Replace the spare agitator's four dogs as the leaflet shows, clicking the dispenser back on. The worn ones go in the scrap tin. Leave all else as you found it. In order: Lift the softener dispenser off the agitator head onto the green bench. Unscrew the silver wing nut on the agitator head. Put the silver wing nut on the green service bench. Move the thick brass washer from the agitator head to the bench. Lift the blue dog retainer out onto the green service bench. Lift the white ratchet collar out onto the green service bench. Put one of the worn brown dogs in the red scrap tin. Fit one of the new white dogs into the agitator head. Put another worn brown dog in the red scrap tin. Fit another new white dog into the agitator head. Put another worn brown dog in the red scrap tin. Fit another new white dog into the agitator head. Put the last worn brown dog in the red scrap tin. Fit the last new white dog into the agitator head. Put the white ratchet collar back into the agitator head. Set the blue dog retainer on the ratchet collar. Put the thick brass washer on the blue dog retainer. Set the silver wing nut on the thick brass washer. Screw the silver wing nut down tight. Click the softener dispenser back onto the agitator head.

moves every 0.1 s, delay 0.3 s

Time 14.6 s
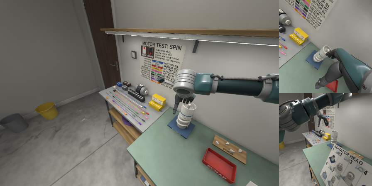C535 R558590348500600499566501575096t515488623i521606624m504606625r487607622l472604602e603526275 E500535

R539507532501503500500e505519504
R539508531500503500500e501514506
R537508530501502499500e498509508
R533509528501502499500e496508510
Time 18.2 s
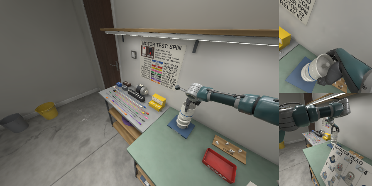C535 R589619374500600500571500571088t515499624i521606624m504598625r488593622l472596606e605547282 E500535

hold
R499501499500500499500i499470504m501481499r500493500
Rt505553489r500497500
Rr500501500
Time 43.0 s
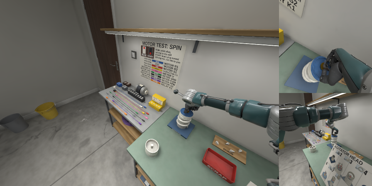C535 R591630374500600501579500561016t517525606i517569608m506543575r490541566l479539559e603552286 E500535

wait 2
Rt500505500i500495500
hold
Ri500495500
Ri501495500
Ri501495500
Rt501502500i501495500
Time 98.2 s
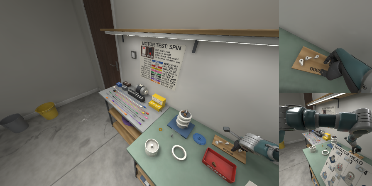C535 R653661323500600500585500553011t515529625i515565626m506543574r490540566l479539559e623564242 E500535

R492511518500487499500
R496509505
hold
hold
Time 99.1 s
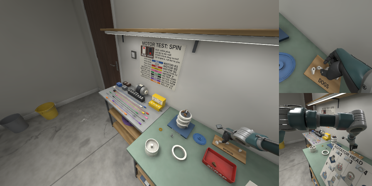C535 R648663337500600500563500578010t515529625i515565626m506543574r490540566l479539559e621564252 E500535

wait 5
R498505498500499500500
R497510498500498501500
R497513498
R498511498
R498510499
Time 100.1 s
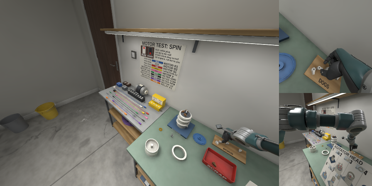C535 R648664337500600500563500578010t515529625i515565626m506543574r490540566l479539559e621565252 E500535

R499509499
R499505499
hold
R498499499
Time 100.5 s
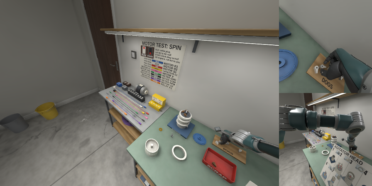C535 R647670337499600500562501579010t515529625i515565626m506543574r490540566l479539559e620567256 E500535

hold
Rt500503500i500496500
Rt500505500i501494500
Rt500505500i501494500
Rt500505500i501493500
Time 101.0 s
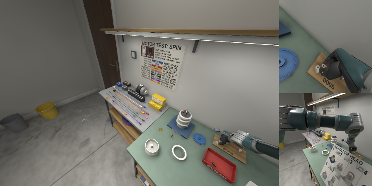C535 R647671337499600500562501579010t515529625i515564626m506543574r490540566l479539559e619567256 E500535

Rt500505500i500494500
Rt500503499i500496499
Rt501507497i501493497m501500498r500500498l500501498
Rm501500497r500500497l501500497
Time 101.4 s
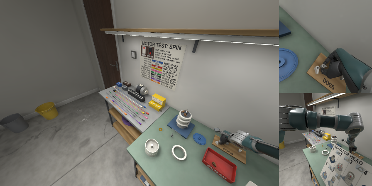C535 R647671337499600500562501579002t515534625i516558626m506543574r490540566l479539559e619567256 E500535

Rt500510497i501491497l501500497
Rt500509498m500500497r500500497l501500498
Rm500500497r500500497l500500498
hold
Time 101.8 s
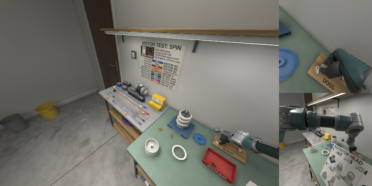C535 R647671337499600500562501579001t515535624i516557626m507543572r491540563l479539557e619567256 E500535

Rm500500497r499501498l500501498
R499497499
R499489499
R497479499m500501498r500501498l500501499
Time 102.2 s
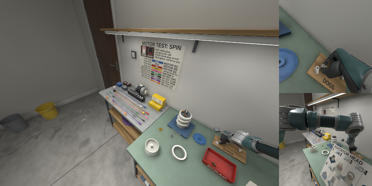C535 R647671337499600500562501579000t515535624i516557626m507544569r491540561l479539555e619567256 E500535

R491470502501498499500
R484465507500495500500
R476463513500492500500
R469463518500490500500
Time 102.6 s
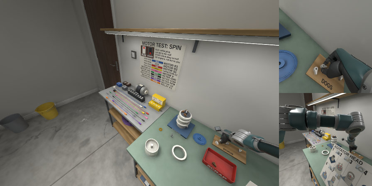C535 R647665337499600500562500579001t515535624i516557626m507544566r490541559l478541553e621565252 E500535

R465463520500489500500
R464462520500489500500
R464462520500489500500e499491507
R465462520499489500500e499491510
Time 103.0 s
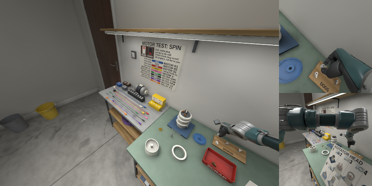C535 R639652343500600500553500585001t515535624i516557626m507545566r490542558l478541553e622562249 E500535

R465462521500488500500e496491512
R464463520500488501500e496492512
R465462520500489501500e495490515
R464464520500489500500
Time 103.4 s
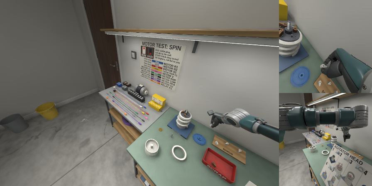C535 R623635353500600500537500593001t515535624i516557626m507545566r490542558l478541553e621559252 E500535

R462470522500488500500
R460481523500487500500
R463501521500488500500
R469518517500491500500
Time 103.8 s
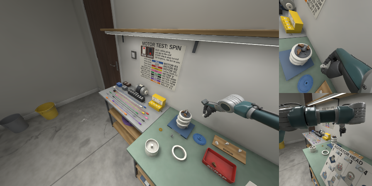C535 R608620362500600500521500598001t515535624i516557626m507545566r490542558l478541553e619554259 E500535

R482526509500495500500
R493523502500498500500
R499514498
hold
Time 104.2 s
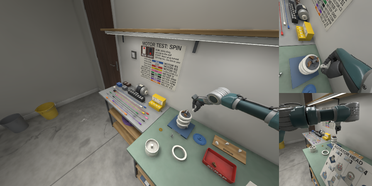C535 R596621370500600499507501600001t515535624i516557626m507545566r490542558l478541553e616554267 E500535

hold
hold
hold
hold
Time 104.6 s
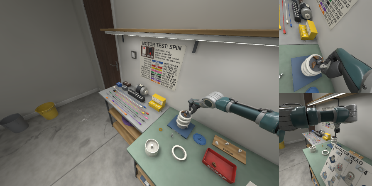C535 R594627370500600499505501600001t515535624i516557626m507545566r490542558l478541553e615556269 E500535

hold
R499504499e498497503
R499509500500501500500e497500506
R499510500
R499509499500501500500
R499507499
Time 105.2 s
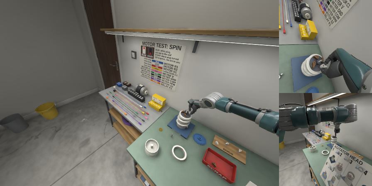C535 R594629371499600499506501600001t515535624i516557626m507545566r490542558l478541553e614556270 E500535

R499506499
R498505499
R498505498
R499503498
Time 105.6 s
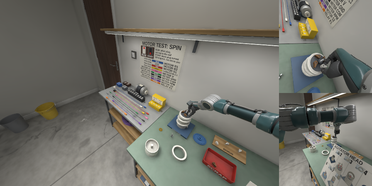C535 R594632371499600499506501600001t515535624i516557626m507545566r490542558l478541553e614557271 E500535

R499501499
hold
hold
hold
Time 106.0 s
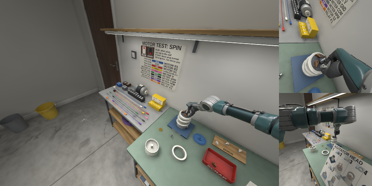C535 R595634371499600499506501600001t515535624i516557626m507545566r490542558l478541553e614558271 E500535

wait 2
Rt501504499i501496499
Rt500499500i500499500
Ri500501500
Rt500499500i500502500
R499499498t500498500i500503500
Rt500497500i499503500
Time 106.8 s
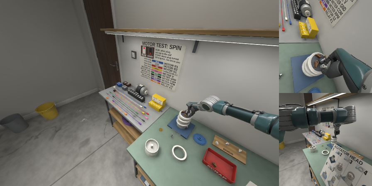C535 R594634371499600499506501600003t515533625i516558626m507545566r490542558l478541553e613558271 E500535

Rt500495499i499507499m500499503r500500502l500499502
Rt500497499m500499505l500499504
Ri499507500m500501504r500497504
R498499500i499507501m499501503r500497504
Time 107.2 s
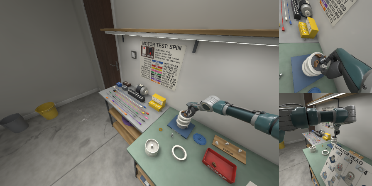C535 R595634371499600499506501600006t514531625i516560626m507545566r490542558l478541553e614558271 E500535

Rt501501501i499507501m499500502r500498503l500500502
R498498500m500500502r500500502
R498489500i499508501m500500502
R497479501m500500502r500501502l501500501
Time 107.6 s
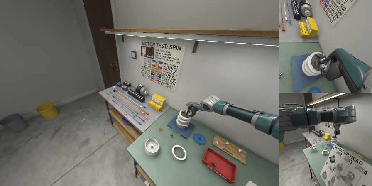C535 R595634371499600499506501600010t514529624i516562624m506545571r490539563l478540557e614558271 E500535

R493472504i499505501
R488471507501501500500i500499501m500499501
R478480514501503500500i500496500m500499501r500501501l500499501
R472492520501504499500e484494525
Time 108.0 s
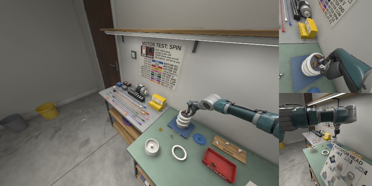C535 R594629371499600499507501600012t515530625i515568625m506544573r490540565l478540558e614556270 E500535

R479507515r500500501e486497521
R491515506i500498500
R499513499i500499500
hold
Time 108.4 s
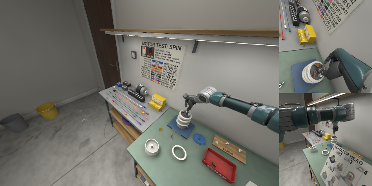C535 R586623378500600500510500599010t515530625i515566625m506543574r490540566l478539560e609553278 E500535

hold
hold
hold
hold
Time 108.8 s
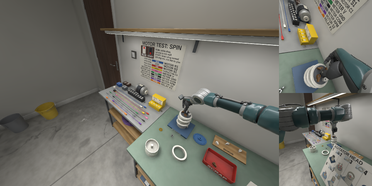C535 R585627378500600500511500599010t515529625i515565626m506543574r490540566l478539560e609554278 E500535

hold
hold
R499499498
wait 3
R499507498
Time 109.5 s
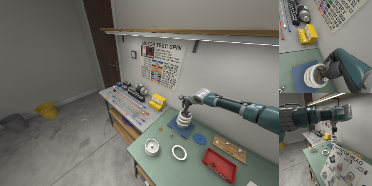C535 R585627378500600500510500599010t515530625i515565626m506543574r490540566l478539560e609554278 E500535

R500514497
R500518498
R499515498
R498509499
hold
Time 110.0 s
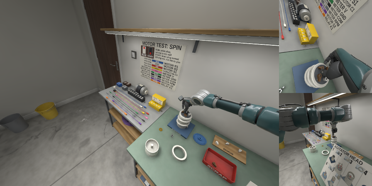C535 R585631378500600500510500599010t515530625i515565626m506543574r490540566l478539560e609556279 E500535

Rt499497500
hold
Rt499502500i501497500
Rt499503500i501495500
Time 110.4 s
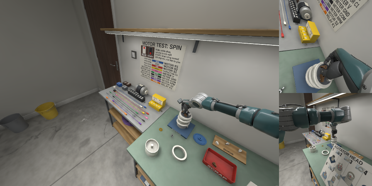C535 R585634378500600500510500599008t516531624i515565626m506543574r490540566l478539560e608557279 E500535

Rt499503500i501495500
Rt499504500i500495500
Ri500495500
Rt499500500i500499500
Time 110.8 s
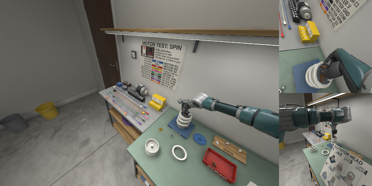C535 R585634378500600500511500599004t516534624i516561626m506543574r490540566l478539560e608557279 E500535

Rt501503499i501495498m500500499r500500499l501500499
Rt501506498i501493497m500500497r500500497l501500497
Rt501508498i501492498
Ri501493498m500500497r500500497
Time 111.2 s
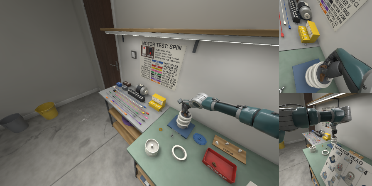C535 R585634378500600500511500599002t515534624i516559626m506543574r490540566l479539559e608557279 E500535

Rm500500497r500500497l500500498
Rm500500497r500500497l500500498
Rm500500497r500500497l500500498
R499498498
